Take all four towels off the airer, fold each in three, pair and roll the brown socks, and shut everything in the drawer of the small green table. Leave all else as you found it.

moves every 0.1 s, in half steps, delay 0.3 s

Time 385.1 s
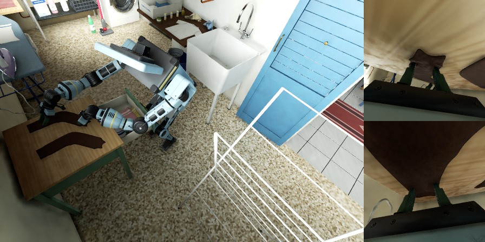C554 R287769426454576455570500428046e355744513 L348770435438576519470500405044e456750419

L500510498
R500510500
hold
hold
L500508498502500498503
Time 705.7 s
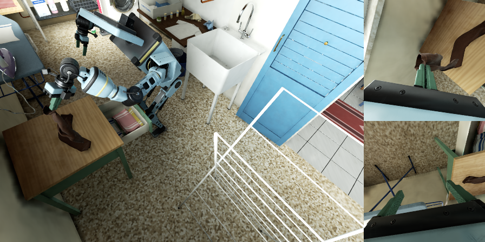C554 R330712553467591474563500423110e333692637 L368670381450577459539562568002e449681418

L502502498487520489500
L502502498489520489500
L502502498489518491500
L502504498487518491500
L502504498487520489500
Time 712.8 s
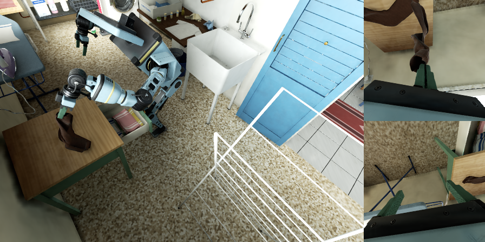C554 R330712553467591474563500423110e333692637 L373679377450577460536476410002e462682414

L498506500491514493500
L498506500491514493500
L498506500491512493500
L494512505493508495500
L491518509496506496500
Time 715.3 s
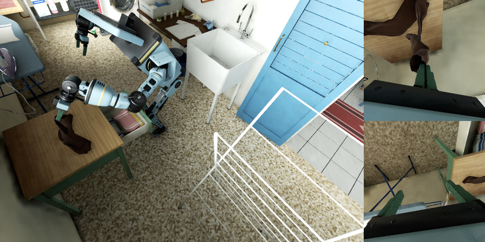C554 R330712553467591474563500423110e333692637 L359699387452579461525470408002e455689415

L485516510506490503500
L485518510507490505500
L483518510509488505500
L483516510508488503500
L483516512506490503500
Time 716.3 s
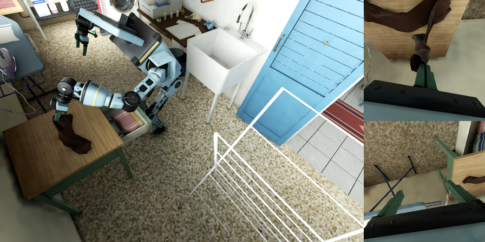C554 R330712553467591474563500423110e333692637 L350708393455581463545484412002e446693419

hold
hold
hold
hold
hold
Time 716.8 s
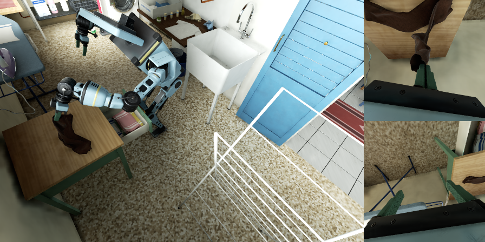C554 R330712553467591474563500423110e333692637 L350708393455581463545485412002e446693419

hold
hold
hold
hold
hold
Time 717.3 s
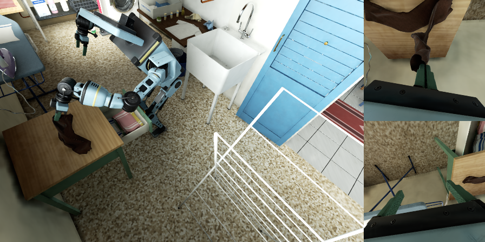C554 R330712553467591474563500423110e333692637 L350708393455581463545485412002e446693419

L500500500504490504500
L500500502509480509500
L498500502513478511500
L500502502513478511500
L500502502513478509500
L500502504511478509500
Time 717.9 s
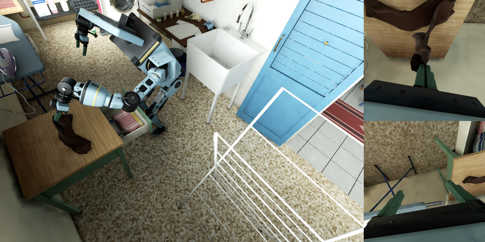C554 R330712553467591474563500423110e333692637 L350708393455581462552489415002e446694419

L498500504511478511500
L498500502511478511500
L500500502513480511500
L500500502513480511500e500502500
L500502502511478509500
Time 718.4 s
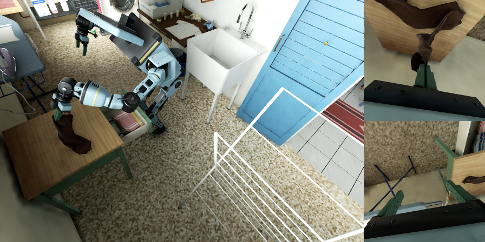C554 R330712553467591474563500423110e333692637 L350708394455581462568504427002e445695419

L500502502511478509500
L498502502513478511500
L500500500513478511500
L500500502511478509500
L500500502511478509500
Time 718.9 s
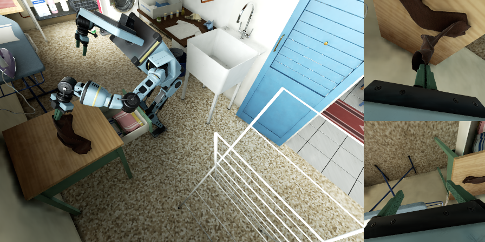C554 R330712553467591474563500423110e333692637 L350709395455581463580519443002e445696420

L498500502511478511500
L500500502513478511500
L500502504513478511500e500498498
L500502502511478511500
L500500502511478511500
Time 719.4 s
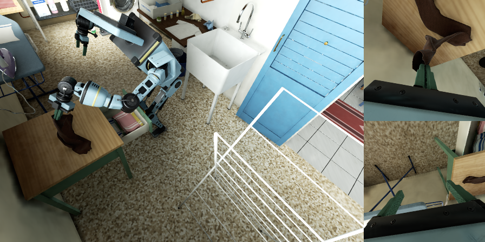C554 R330712553467591474563500423110e333692637 L350708395455581462587532464002e444698420

L500498502513480511500
L498500502513480509500
L498502502511478509500
L498502504511478511500
L500502504511478511500
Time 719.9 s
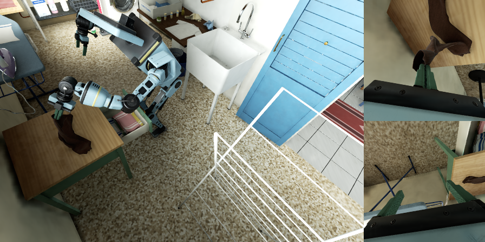C554 R330712553467591474563500423110e333692637 L350709396454581463589544486002e444699420

L500502504513478511500
L500502504513478511500
L500502504511478511500
L500502502511478511500
L498502502513478511500
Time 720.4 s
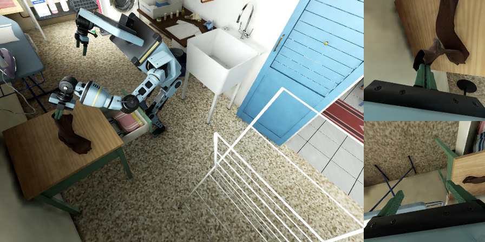C554 R330712553467591474563500423110e333692637 L349709397454581463584553510002e443701421

L498502504513478511500
L499504506511478511500
L500502504511478511500
L500502504511478511500
L500502504513478511500
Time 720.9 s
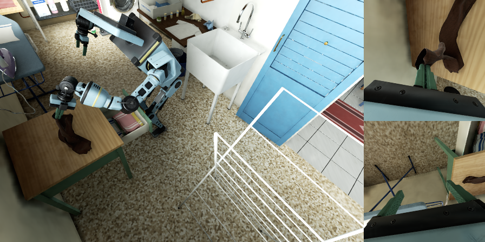C554 R330712553467591474563500423110e333692637 L349710397454580463574558533002e442704422

L500502504513478511500
L500502504511478511500e502504500
L498502504511478511500
L500500502511478511500
L500502504513480511500
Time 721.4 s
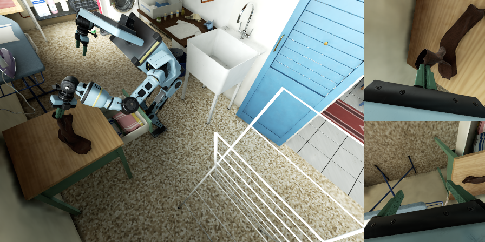C554 R330712553467591474563500423110e333692637 L349710399453580462559560554002e441706423

L500502504513480513500
L498504504511478511500
L498504504511478511500
L500502504511478511500
L500502504513478511500
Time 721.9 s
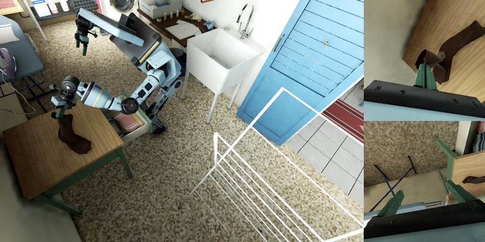C554 R330712553467591474563500423110e333692637 L349711400452579462540558571002e441708423

L500502504513478511500
L500502502511478511500
L500502504511478511500
L500502504511480511500
L498502502507488505500
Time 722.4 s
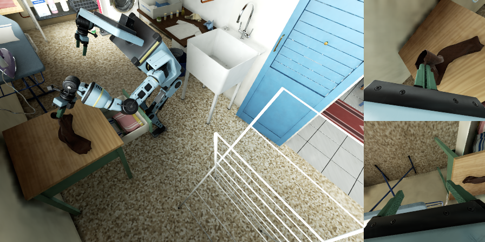C554 R330712553467591474563500423110e333692637 L349711401452579461518552584002e440711425

L500500500502496502500
L500498500
hold
hold
hold
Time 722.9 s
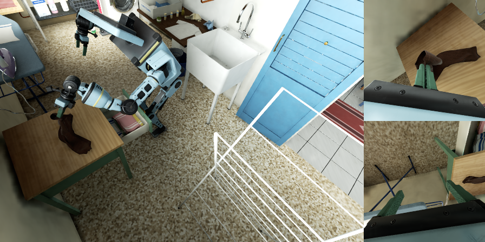C554 R330712553467591474563500423110e333692637 L349712401452579461503546589002e439713426

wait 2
L498504502506490503500
L495506507511482507500
L493508509513478509500
L495506509513480509500e478524524
L495508509513480509500e466536540
L493510509513478509500e459538549
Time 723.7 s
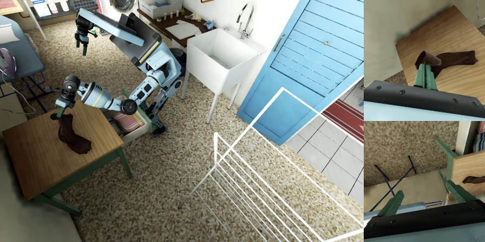C554 R330712553467591474563500423110e333692637 L349712402453579461494541591002e438714427

L495510509513478507500e457534553
L495508509513478507500e457530555
L495506509513478509500e459524555
L495508509511480507500e463518552
L493512511506488503500e476514541
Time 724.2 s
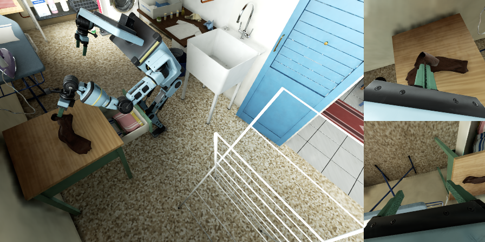C554 R330712553467591474563500423110e333692637 L347714404454580462474528592002e429722437

L491516513e487514528
L489518513500502500500e490514523
L490518515e492514523
L490516515498502500500e492512521
L490516515e492512521
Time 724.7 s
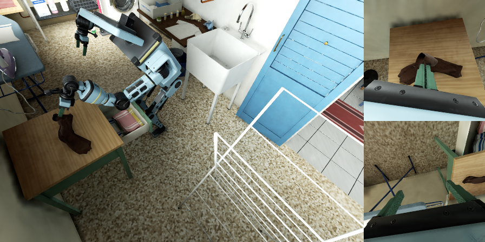C554 R330712553467591474563500423110e333692637 L345718407455581463462520590002e421727449

L490518515e492510521
L489516513498502498500e492508521
L490518515e492510523
L489518513e494510521
L493510509e495506513
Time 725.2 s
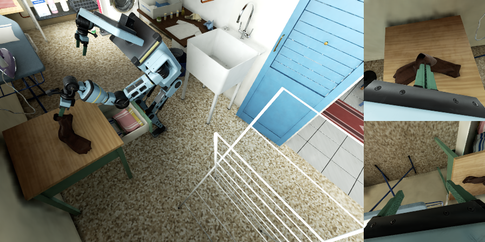C554 R330712553467591474563500423110e333692637 L342722411454581463464521591002e419731455

hold
hold
hold
L497508506500502498500
L492518515500504496500
L490522517500506496500
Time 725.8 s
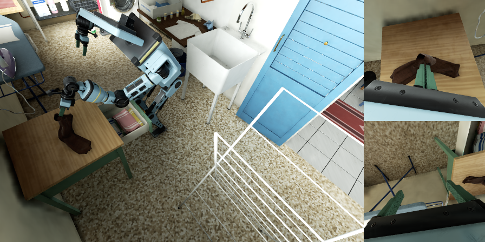C554 R330712553467591474563500423110e333692637 L341725413455581463464522591002e418732459

L490522517500506496500
L490522517501506494500
L488522517501504494500
L488520517500504496500
L490522517500506496500
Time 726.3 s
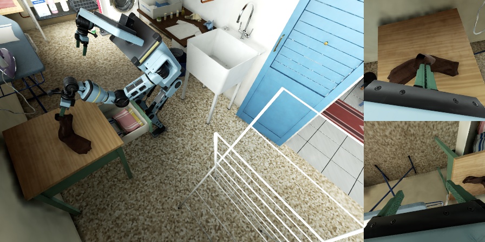C554 R330712553467591474563500423110e333692637 L339729417456582464469523592002e418734460

L490520517500506496500
L490520517500506496500
L490522519500506496500
L490524517499504494500
L490522517499504494500
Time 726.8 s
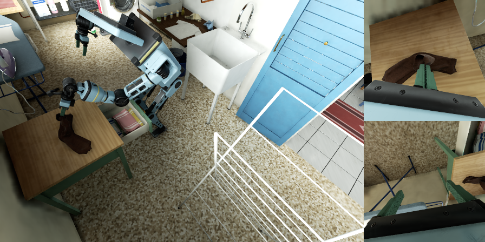C554 R330712553467591474563500423110e333692637 L336735421458584466474525593002e417735463

L490520517500506496500
L490522517502506496500
L490522517502506496500
L492520517500506496500
L492520517499506494500
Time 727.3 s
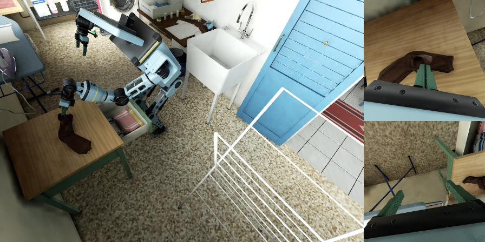C554 R330712553467591474563500423110e333692637 L333741426460586468480526594002e416735466

L492520517499506494500
L492520517500508496500
L492522517500508496500
L492520519499506494500
L492520519499506494500
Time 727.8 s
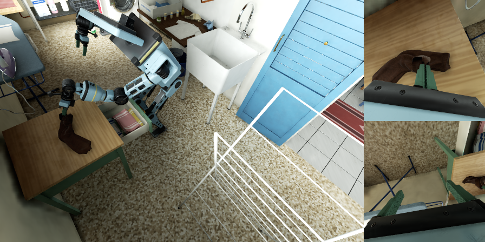C554 R330712553467591474563500423110e333692637 L330747431463588470486527595002e416736468

L492520517500508496500
L493522515502508496500
L494522517501506494500e500498500
L492522517499506494500
L492522517499508494500
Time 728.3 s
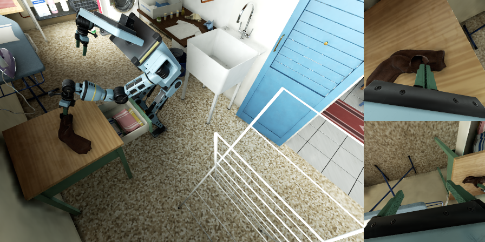C554 R330712553467591474563500423110e333692637 L328752435465589472494528596002e415736470

L492522517500508496500
L494522517500508496500
L493524515501508494500
L493524515501510494500
L493524515499510494500
